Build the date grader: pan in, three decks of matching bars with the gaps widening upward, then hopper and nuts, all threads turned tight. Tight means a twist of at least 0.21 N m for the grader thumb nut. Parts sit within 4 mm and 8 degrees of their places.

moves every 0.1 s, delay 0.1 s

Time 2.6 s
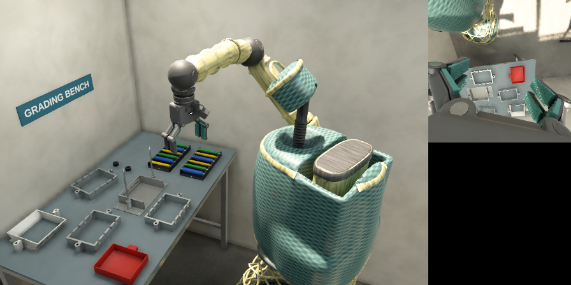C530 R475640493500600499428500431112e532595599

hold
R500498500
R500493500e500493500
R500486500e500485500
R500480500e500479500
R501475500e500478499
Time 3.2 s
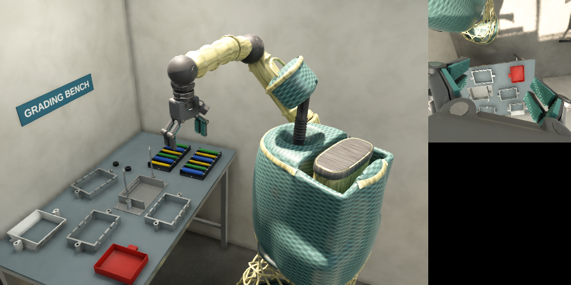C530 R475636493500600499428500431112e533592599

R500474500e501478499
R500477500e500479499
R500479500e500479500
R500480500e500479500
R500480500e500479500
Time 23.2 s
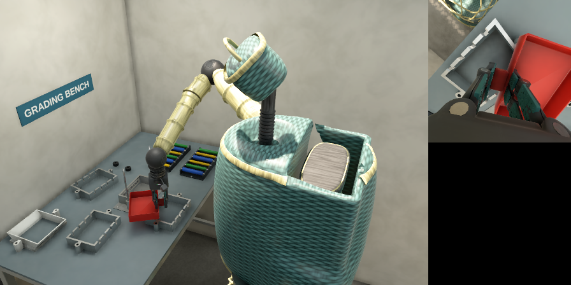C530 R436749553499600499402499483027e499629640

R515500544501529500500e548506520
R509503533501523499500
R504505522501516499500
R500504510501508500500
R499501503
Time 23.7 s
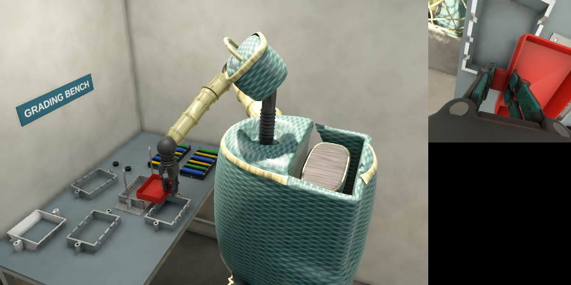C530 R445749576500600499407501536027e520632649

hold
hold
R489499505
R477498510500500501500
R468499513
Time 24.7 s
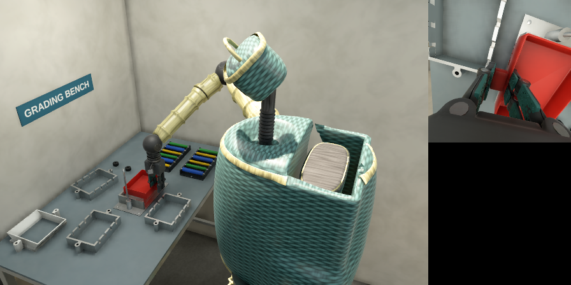C530 R427750584500600500408500538027e512633646

R495508502
R499513500
R500517500
R500519500
R500518499
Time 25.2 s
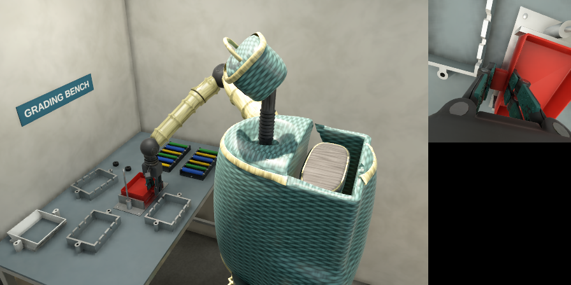C530 R423756586499600500408500538027e508636646

R500515499
R500510499
R501506500
R500503500
hold
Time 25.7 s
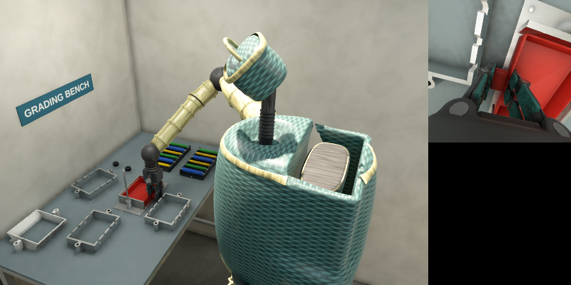C530 R423764586499600500408500538027e505639645

hold
hold
R500499499500500500511
hold
R500499500
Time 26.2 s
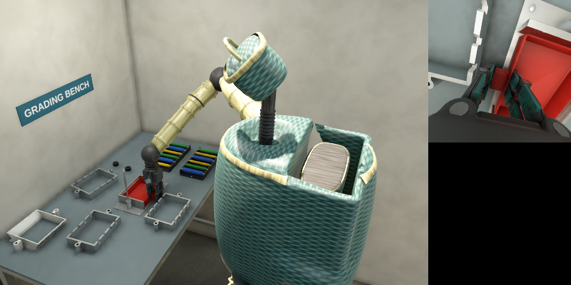C530 R423764586499600500408500538037e505639645

hold
hold
hold
R500494499
R500485499
R501478496
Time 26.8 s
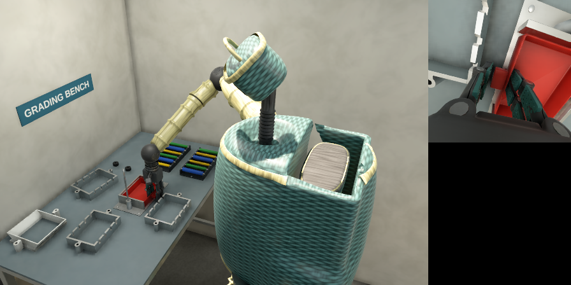C530 R423762586499600500408499538038e506639645

R502475491
R503478481
R505486468e488493493
R508494461500500500486e484496492
R509499462e482498491
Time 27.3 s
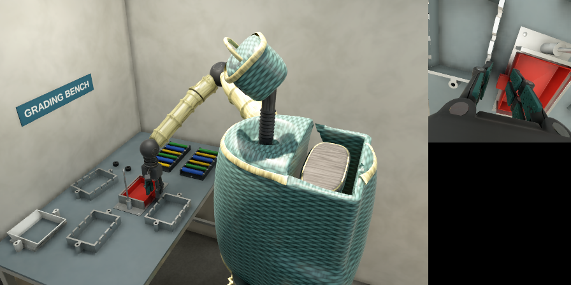C530 R425752576499600500408499538038e505633644

R507502470e483501492
R505506481
R502507490
hold
hold
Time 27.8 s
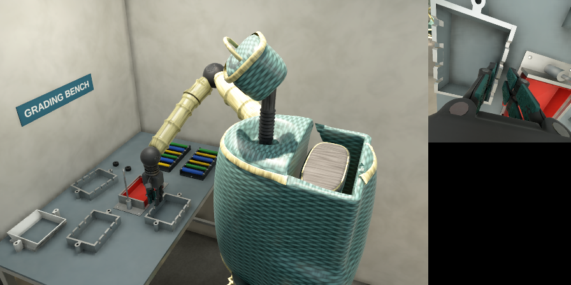C530 R428754564499600500408499538024e498633641

hold
R500511499
R500522499500500499500
R500523499
R500517500
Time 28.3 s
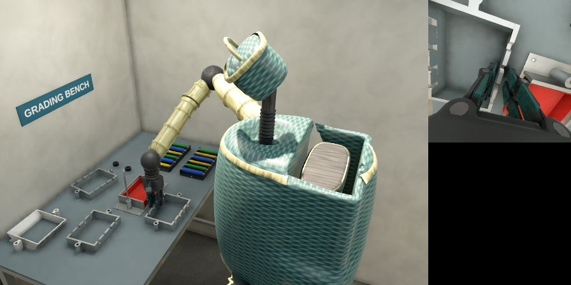C530 R427760564500600500408500538024e496636640

R501512499
R500507499500500501476
R499504500
R500502500
hold
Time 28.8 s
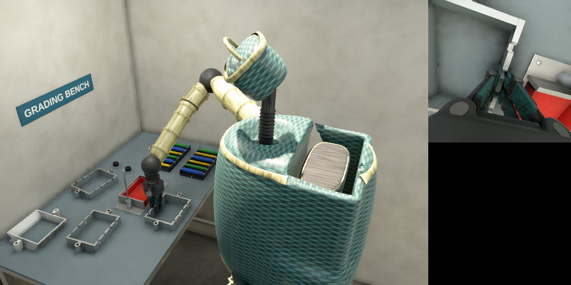C530 R427765564499600500408500538008e493639640

hold
R500488500
R500474501
R496459507e518480505
R492449513499500498500e523477506
R488447520e524478506
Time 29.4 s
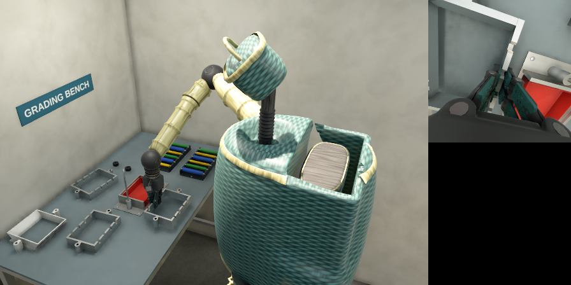C530 R427756565498600500408498538008e498634641

R486449523
R487451525
R487451524500500499500
R486451524
R485452524
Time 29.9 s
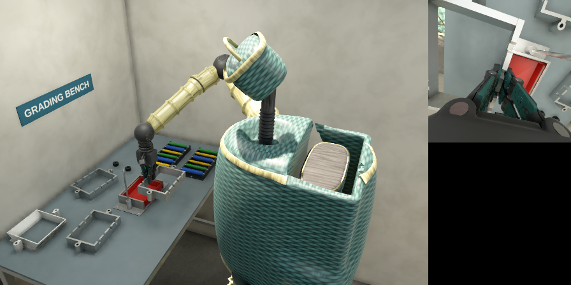C530 R421730578499600499408500538008e510623643

R480453525
R475456524500500498500
R467463523
R459470521
R457480519e476500490
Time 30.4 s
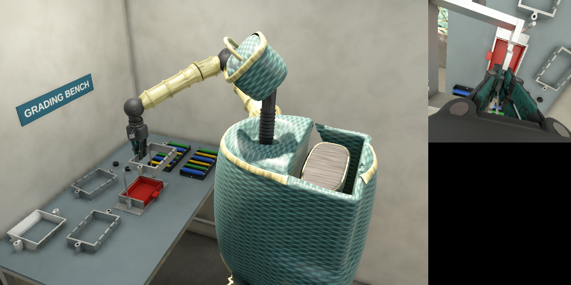C530 R411709590501600499407501538008e513616642

R459490516
R468499512
R480505507
R492504502
hold
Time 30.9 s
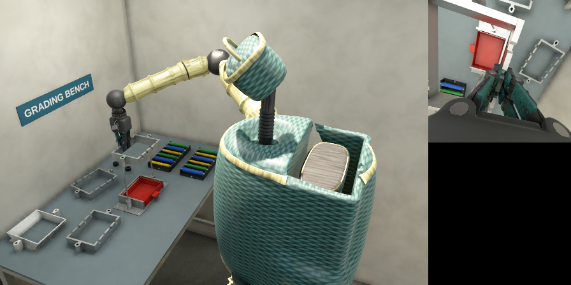C530 R390703599501600499407501538008e502617637

R501498499
R500498499499500498500
R500498499
hold
hold
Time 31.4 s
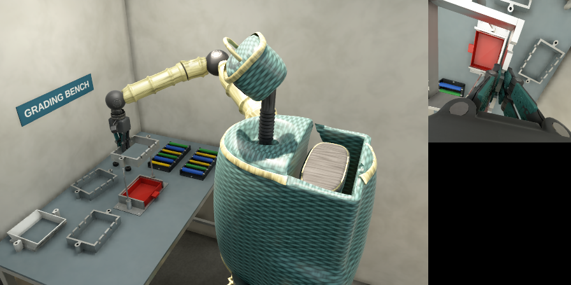C530 R390704599501600499407501538008e501617637

hold
R501497499
R501497499
R501497499500500498500
hold
hold
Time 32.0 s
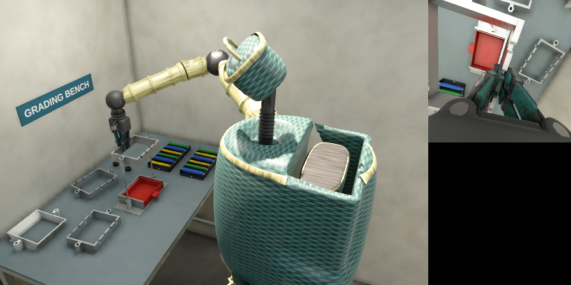C530 R390704599501600499407502538008e501617637

hold
R500503498499500499500
R500508498
R500510499
R500510499
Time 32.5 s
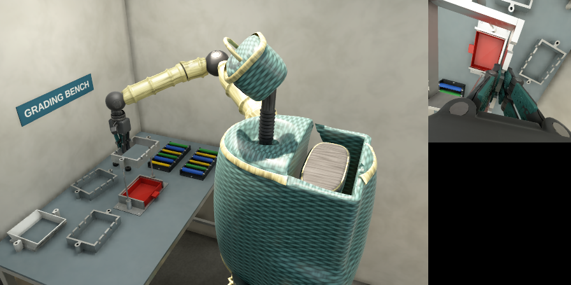C530 R390706599502600499407502538008e500618637

R500516499
R500525499
R500534499
R500538499
R501540499
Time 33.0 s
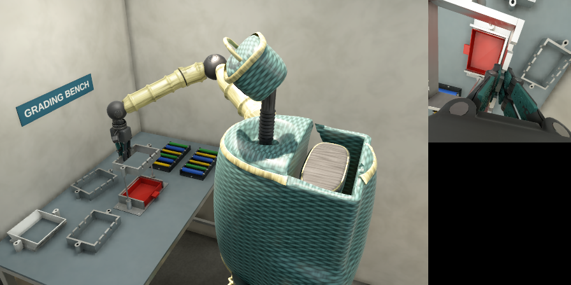C530 R390718599501600499407502538008e498623638

R501540499
R501541499
R500540499
R501535499
R501529499
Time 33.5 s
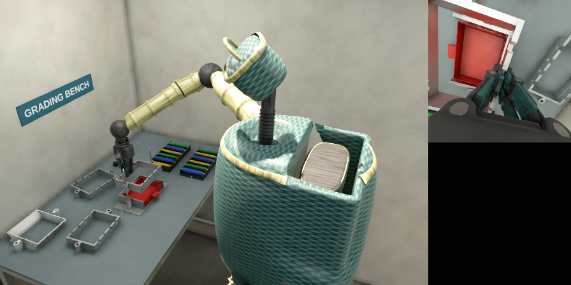C530 R390742599501600499407502538008e492633638

R500519499
R500511499
R501504499
hold
hold
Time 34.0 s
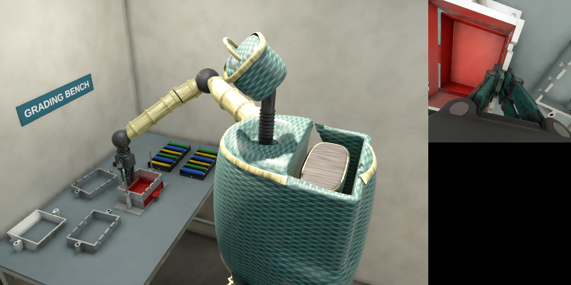C530 R390752599502600499407502538008e489638637

hold
R500500499500500500512
hold
hold
R500499500
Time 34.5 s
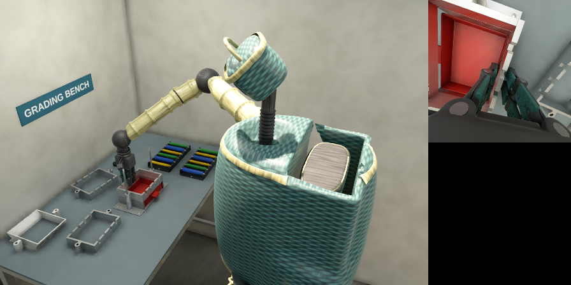C530 R390752598501600499407502538020e489638637

hold
hold
R500493499
R500481500
R504474498500503500500
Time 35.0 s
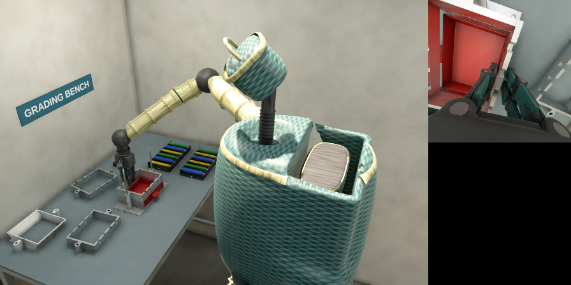C530 R390750599502600499407502538020e490638637

R512473496500508500500
R522479494500513500500
R532486493500517500500
R538493493500518500511
R540496495500519500500
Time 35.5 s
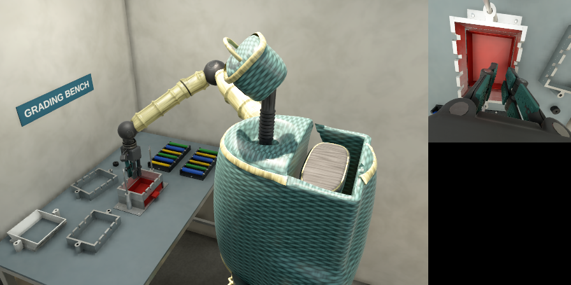C530 R401740596501600498417502556021e499630640

R540497498500519500500e532497513
R540499502500518499500
R539500508500518499500
R537502513500519499500
R536503518500519500500
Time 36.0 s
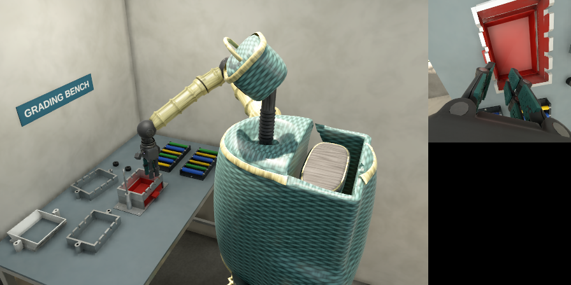C530 R422739597500600499441501581031e516627647

R533503522500519500500
R531504525500519499500
R529506527500518499500
R528507527501518499500
R528507528501519499500
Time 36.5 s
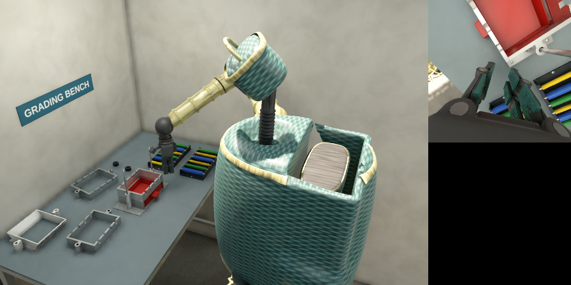C530 R439741610500600498473501596031e538630652

R527508527501519500500
R527509527501518500500e539517505
R528510527500518500500
R528511526500519499500
R527512525501519499500
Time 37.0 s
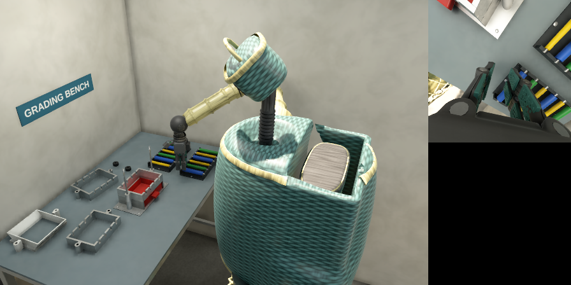C530 R454746625499600499508501600031e559638655

R526515524501518500500
R523516520501516500500
R517516513501513499500
R509512507500509499500
R502506502500504500500
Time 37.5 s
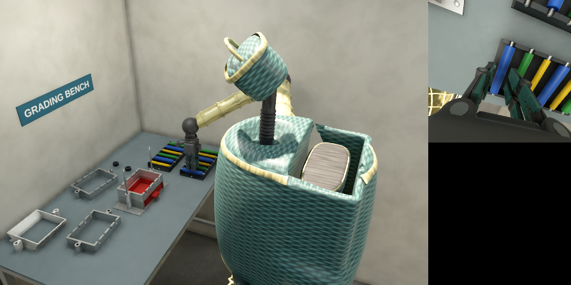C530 R466754636500600500536500593031e574646654

R500500500
hold
hold
hold
R499499499
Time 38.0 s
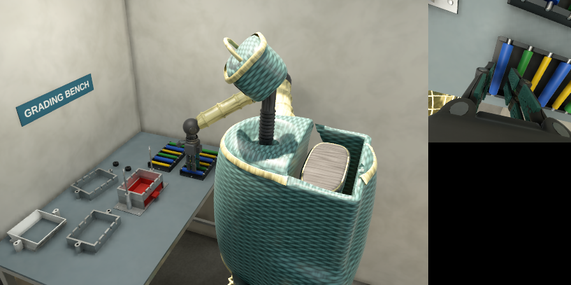C530 R467755636500600500538500592031e575647654

R498499499
hold
hold
hold
R500507500
